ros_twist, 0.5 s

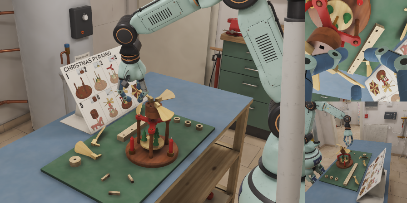R 470 67 244, 6 -22 -97, 99 -11 8, 52, tips 0 -21 147, 18 11 147, -52 30 147. Base. Camera -161 903 738, 50 -75 -44, -83 -56 2

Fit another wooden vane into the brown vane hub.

twist: {linear: {x: 0.121, y: 0.157, z: -0.157}, angular: {x: -0.20, y: 0.47, z: 1.01}}
gripper: {position: 0.052}
thumb: {thumb_x: 0.000, thumb_y: 0.000, thumb_z: 0.000}
index: {index_x: 0.000, index_y: 0.000, index_z: 0.000}
middle: {middle_x: 0.000, middle_y: 0.000, middle_z: 0.000}
cmd_vel: {linear: {x: 0.000, y: 0.000}, angular: {z: 0.000}}
